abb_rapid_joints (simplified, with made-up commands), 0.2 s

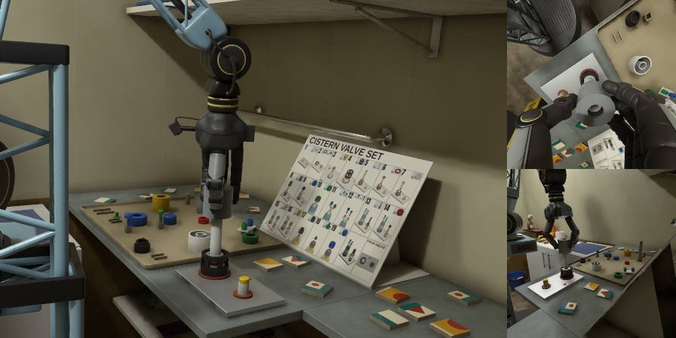R joints 34 10 -49 127 16 45 -67, 168 -463 179, 7 -3 -100, 89 -44 8, 51, tips 0 -34 175, 30 26 176, 0 40 179, -30 26 176. Torso joints 499. Base. Camera -818 -86 447, 89 -41 -19, -40 -91 6
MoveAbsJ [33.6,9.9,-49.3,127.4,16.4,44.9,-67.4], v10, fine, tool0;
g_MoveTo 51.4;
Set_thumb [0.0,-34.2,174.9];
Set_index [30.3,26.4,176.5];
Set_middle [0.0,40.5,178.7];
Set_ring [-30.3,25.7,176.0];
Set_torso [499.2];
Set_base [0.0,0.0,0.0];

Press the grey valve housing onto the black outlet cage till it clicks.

MoveAbsJ [34.2,10.6,-48.9,128.0,17.4,43.8,-68.4], v40, fine, tool0;
g_MoveTo 36.4;
Set_thumb [0.0,-5.5,165.5];
Set_index [30.3,15.4,173.5];
Set_middle [0.0,10.2,170.7];
Set_ring [-30.3,16.5,173.5];
Set_base [0.0,-0.1,0.0];
